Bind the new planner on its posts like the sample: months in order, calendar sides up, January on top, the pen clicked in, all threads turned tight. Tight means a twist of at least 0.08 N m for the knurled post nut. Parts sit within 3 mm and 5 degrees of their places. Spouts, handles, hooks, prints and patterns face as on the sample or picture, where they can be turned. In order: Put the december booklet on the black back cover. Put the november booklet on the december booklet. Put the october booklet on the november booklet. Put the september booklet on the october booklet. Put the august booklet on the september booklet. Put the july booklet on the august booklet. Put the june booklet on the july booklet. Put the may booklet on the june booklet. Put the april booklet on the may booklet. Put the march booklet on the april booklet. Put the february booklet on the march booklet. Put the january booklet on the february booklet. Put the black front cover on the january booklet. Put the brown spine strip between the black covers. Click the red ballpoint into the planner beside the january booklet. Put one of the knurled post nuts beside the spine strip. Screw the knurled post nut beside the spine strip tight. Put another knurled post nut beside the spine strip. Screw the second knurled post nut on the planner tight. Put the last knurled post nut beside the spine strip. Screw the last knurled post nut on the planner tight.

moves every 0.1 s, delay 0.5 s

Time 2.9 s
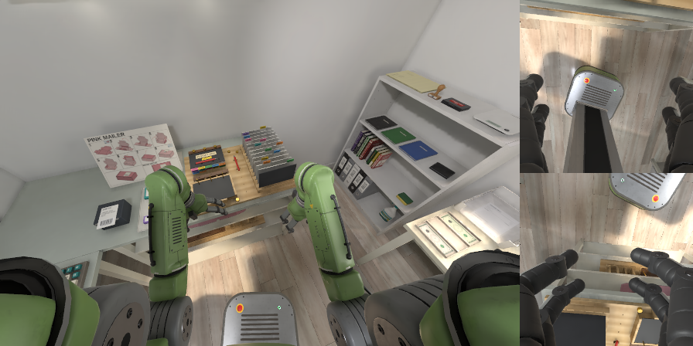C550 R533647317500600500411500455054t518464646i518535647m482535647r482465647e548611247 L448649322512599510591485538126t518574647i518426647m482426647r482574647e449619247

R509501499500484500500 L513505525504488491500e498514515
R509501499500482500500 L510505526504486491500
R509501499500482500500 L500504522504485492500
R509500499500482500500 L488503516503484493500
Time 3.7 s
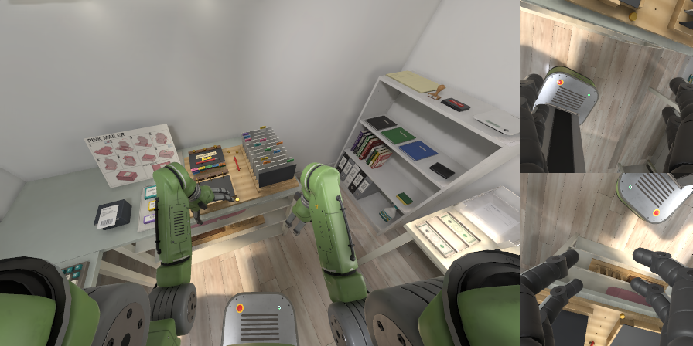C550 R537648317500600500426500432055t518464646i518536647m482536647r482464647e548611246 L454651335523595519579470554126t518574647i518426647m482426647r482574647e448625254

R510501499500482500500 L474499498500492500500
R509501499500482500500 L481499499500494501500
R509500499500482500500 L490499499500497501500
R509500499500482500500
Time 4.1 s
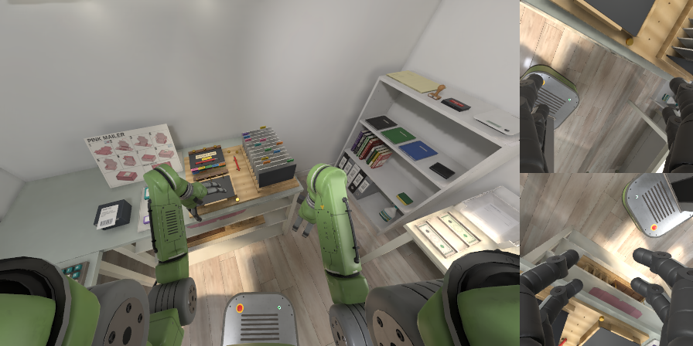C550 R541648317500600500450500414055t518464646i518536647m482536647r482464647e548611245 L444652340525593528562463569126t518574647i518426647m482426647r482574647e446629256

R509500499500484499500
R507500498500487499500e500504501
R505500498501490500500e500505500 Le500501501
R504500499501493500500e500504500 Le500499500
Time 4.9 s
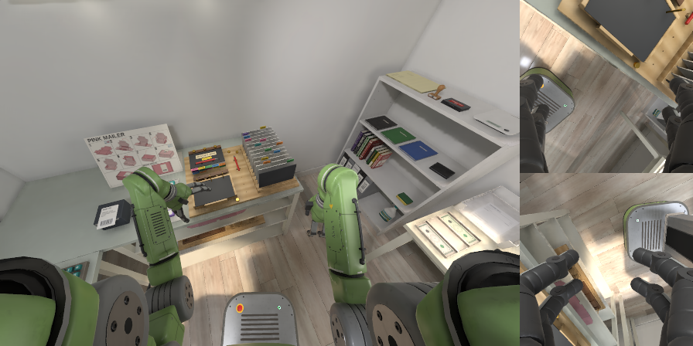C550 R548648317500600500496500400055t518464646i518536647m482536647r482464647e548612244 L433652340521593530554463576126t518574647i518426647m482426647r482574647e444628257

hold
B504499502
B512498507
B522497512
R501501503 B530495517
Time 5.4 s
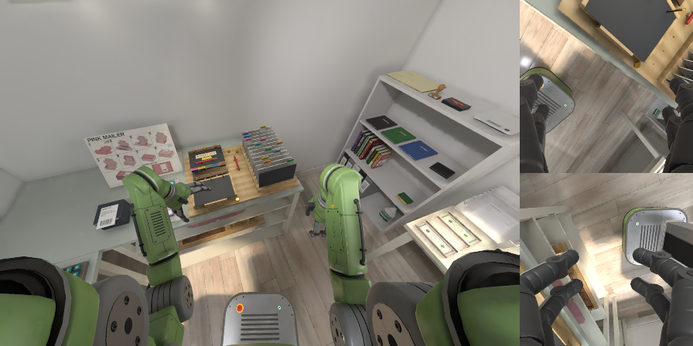C550 R549648317500600500501500400055t518464646i518536647m482536647r482464647e548612244 L433652340521593530554463576126t518574647i518426647m482426647r482574647e444628257

B538494521
B545493525
B550493528
B554492531
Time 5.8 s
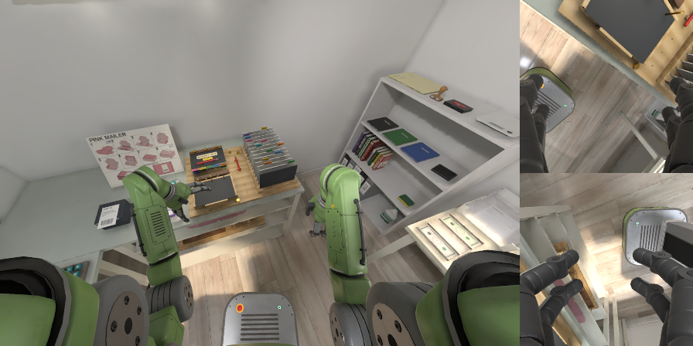C550 R549648318500600501501501400055t518464646i518536647m482536647r482464647e548612247 L433651341521593531554462575126t518574647i518426647m482426647r482574647e445628259

B557492532
B559491533
B559491533
B558492533
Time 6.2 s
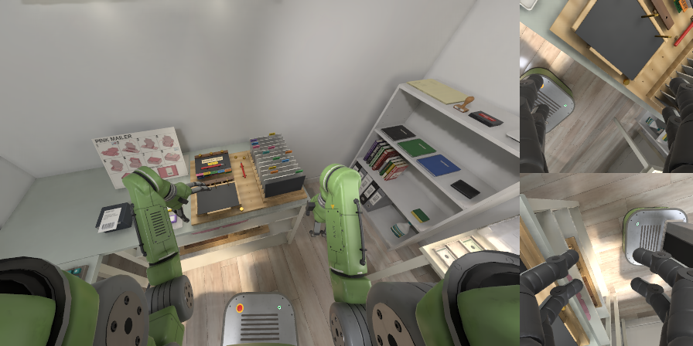C550 R549648317500600500501500400055t518464646i518536647m482536647r482464647e548612245 L433652340521593530554463576126t518574647i518426647m482426647r482574647e444628257

B555492531
B552492529
B545493525
B539494522
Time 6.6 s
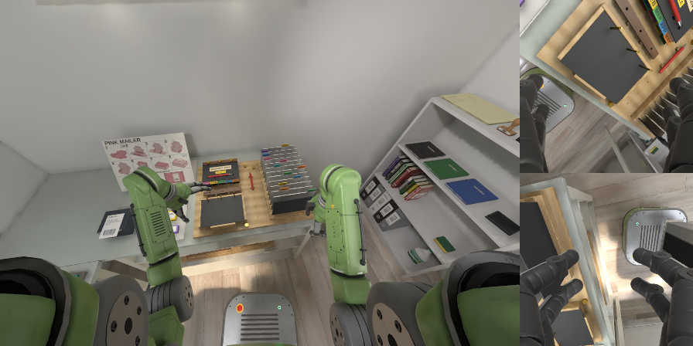C550 R549648317500600500501500400055t518464646i518536647m482536647r482464647e548612241 L433652340521593530554463576126t518574647i518426647m482426647r482574647e444628255

B532495518
B524496513
B515498508
hold
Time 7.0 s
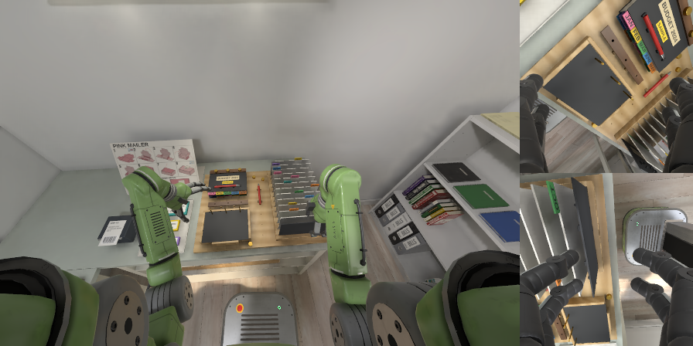C550 R549648316500600500501500400055t518464646i518536647m482536647r482464647e548612243 L433652339521593530554463576126t518574647i518426647m482426647r482574647e444628255

hold
hold
hold
hold
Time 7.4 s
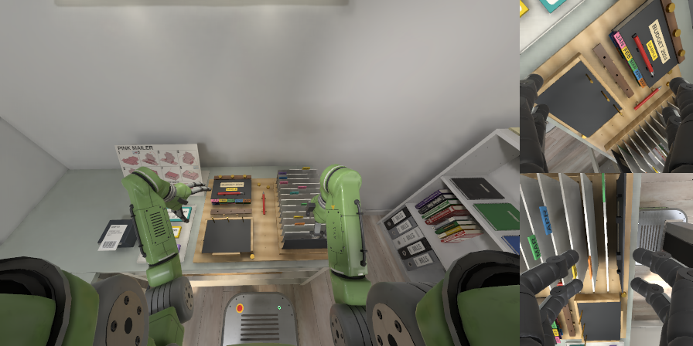C550 R549648316500600500501500400055t518464646i518536647m482536647r482464647e548612242 L433652339521593530554463576126t518574647i518426647m482426647r482574647e444628254

hold
hold
hold
hold
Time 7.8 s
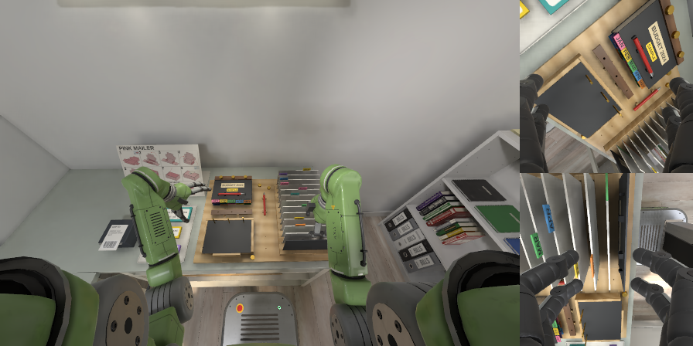C550 R549648317500600501501501400055t518464646i518536647m482536647r482464647e548612245 L433652340521593531554463576126t518574647i518426647m482426647r482574647e445628257

hold
hold
R505507505t500505500i500494500m500494500r500506500 L502506495
R510515511t500511500i500489500m500489500r500511500 L503513492
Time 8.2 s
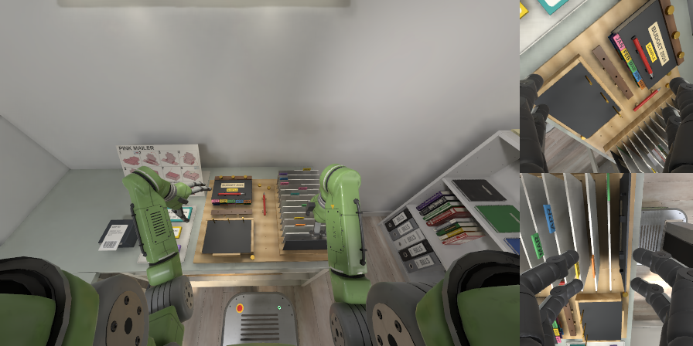C550 R549648317500600500501500400055t518464646i518536647m482536647r482464647e548612244 L433652340521593530554463576126t518574647i518426647m482426647r482574647e444628256

R512522514500499500500t500511500i500488500m500488500r500512500 L504515490
R512526513t500511500i500488500m500488500r500512500 L503513491
R508525507t500511500i500488500m500488500r500512500 L502508494500499500500
R503520502t500511500i500488500m500488500r500512500e500510499
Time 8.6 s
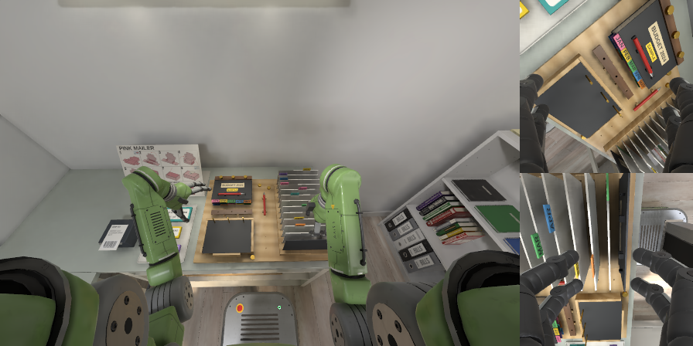C550 R550649318500600500501500400054t518465646i518535647m482535647r482465647e548613246 L433653340521593530554463576126t518574647i518426647m482426647r482574647e445628256

R500510499t500503499i500494498m500494498r500506498e500503497
Rt500514494i500478490m500478490r500522490e500501498 L500499498
Rt500503500i500498500m500498500r500502500
R500500499t500508498i500488496m500488496r500512496
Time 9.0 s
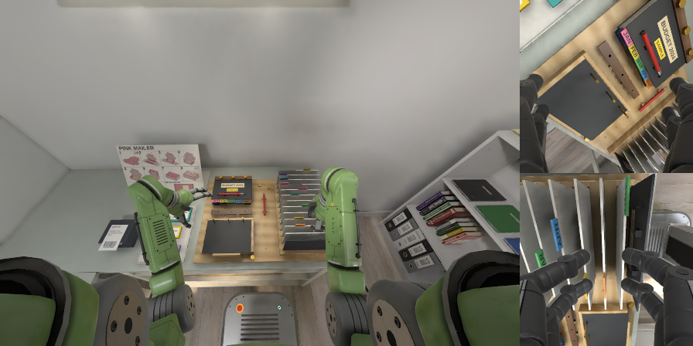C550 R554659323500600500502500400026t518479646i518521647m482521647r482479647e548620249 L434658336521593530554463576126t518574647i518426647m482426647r482574647e446631251

Rt500495504i500507505m500506504r500494504
R501504499t500502500i500496499m500495499r500505499
R501511500t500497502i500507503m500506503r500494503
R501517500
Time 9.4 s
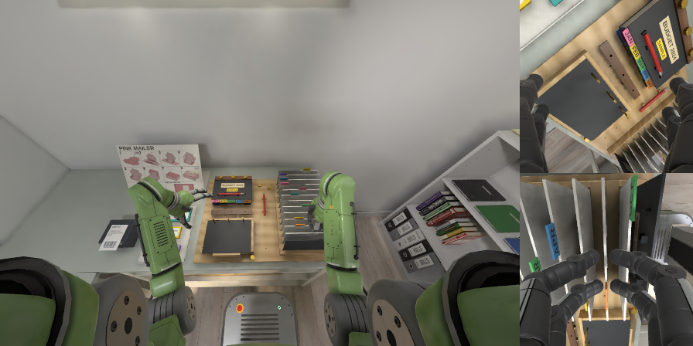C550 R554662323500600500502500400000t518491643i518505642m482506643r482494643e548621249 L434658336521593530553463576126t518574647i518426647m482426647r482574647e447631251

R501517500
R501514499500501500500
R500512499
R500509499
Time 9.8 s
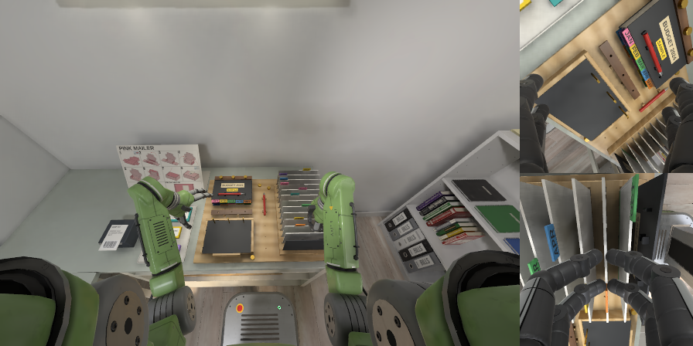C550 R554665323500600500502500400001t518490645i518507644m482507645r482493645e548622249 L434658336521593530553463576126t518574647i518426647m482426647r482574647e446631251

R500504499
hold
R500503498
Rt500505500i500496500m500495500r500504500
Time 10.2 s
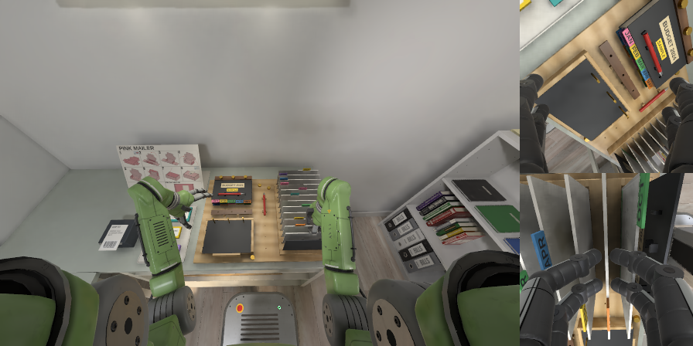C550 R554670323500600500501500400008t518488646i518512646m482512647r482488647e548625249 L434658336521593530553463576126t518574647i518426647m482426647r482574647e446631251

hold
Rt500505500i500496500m500495500r500504500
Rt500505500i500495500m500494499r500504500
Rt500505498i500493497m500492496r500506498
Rt500517490i500475485m500474484r500524486
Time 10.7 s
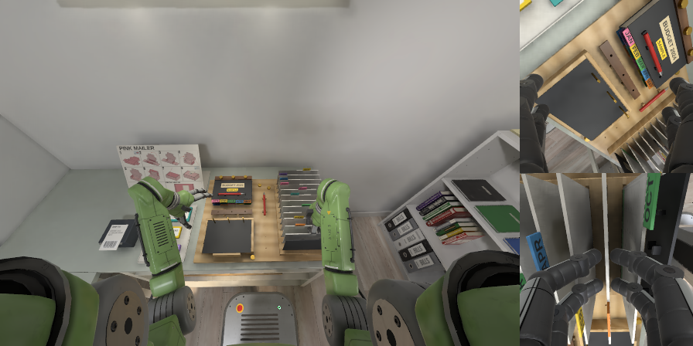C550 R554672324500600501501501400008t518488646i518512646m482512647r482488646e548626249 L434658336521593530553463576126t518574647i518426647m482426647r482574647e447631251

Rt500528481i500461471m500460470r500538472
Rt500532477i500458465m500456464r500542466
Rt500531478i500458466m500457465r500541467
hold
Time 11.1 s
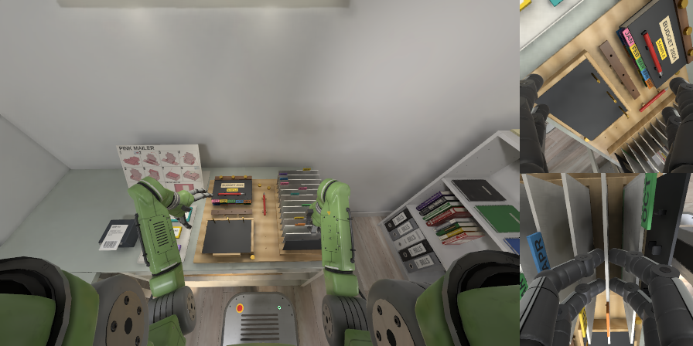C550 R554672324500600501501501400000t518493647i518509647m482509647r482493646e548626249 L434658336521593530553463576126t518574647i518426647m482426647r482574647e447631251

Ri500459467
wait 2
R500492498
R499481498
R492471499
R482469498500500500500
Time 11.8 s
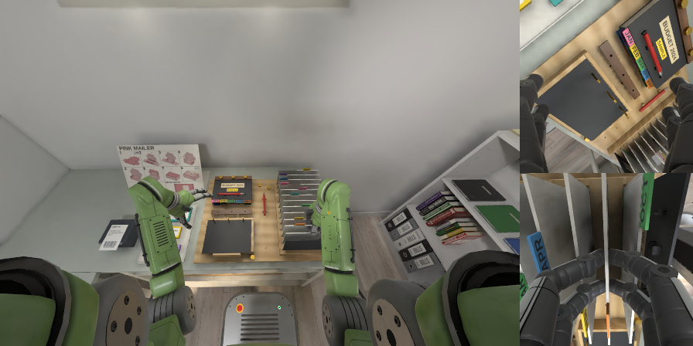C550 R554672324500600501501501400000t518495645i518507645m482507646r482495645e548626248 L434658336521593530553463576126t518574647i518426647m482426647r482574647e447631251

R467473497502500500500
R453480496503500500500
R446485495503500500500e498492499 Le500501500
R445485496503500501500e497493504
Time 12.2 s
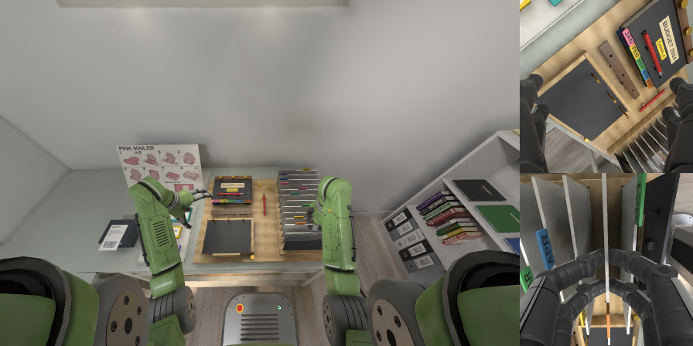C550 R553665323500600500501500400000t518495645i518507645m482507646r482495645e548623249 L434658336521593530553463576126t518574647i518426647m482426647r482574647e446631251

R445485496503500501500e495495509
R445485496503500501500e492497512 L500500499
R445484497503500501500e489496515
R445485496503500501500e485496517
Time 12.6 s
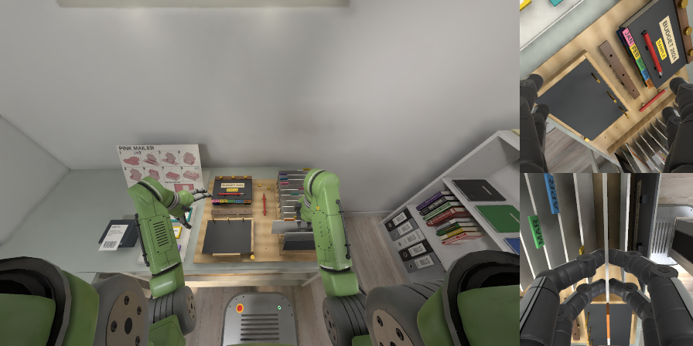C550 R536656322501600504501504400000t518495645i518507645m482507646r482495645e548619248 L434658336521593530553463576126t518574647i518426647m482426647r482574647e446631251

R445485496504500501500e482496517
R447486496505500501500e481498515
R459492498510500501500e486504504
R472498500516500502500
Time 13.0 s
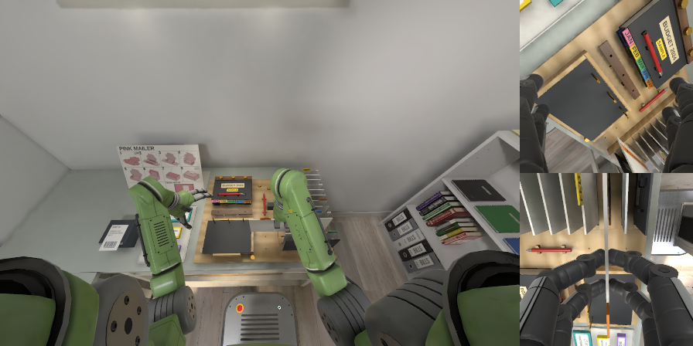C550 R513650321501600508501508400000t518495645i518507645m482507646r482495645e544618253 L434659336521593530553463576126t518574647i518426647m482426647r482574647e446632251

R486503501519500502500
R495506501520500501500
R499509502520499501500
R499509502520499501500e519518482
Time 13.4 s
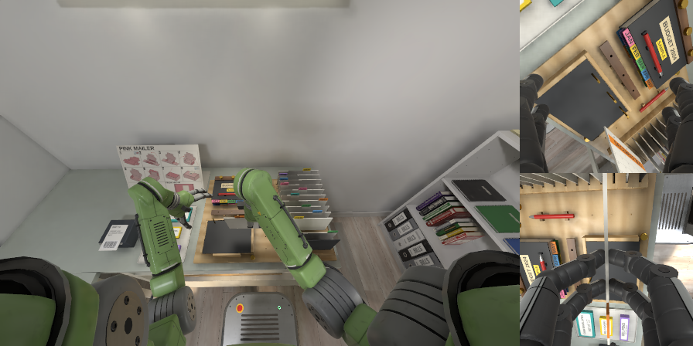C550 R493645320501599514501514401000t518495645i518507645m482507646r482495645e538616258 L434658336521593530553463576126t518574647i518426647m482426647r482574647e447631251

R499510501520500501500e520515482 Le501496499
R498511498520500500500
R499513495520500500500
R499515493520500501500
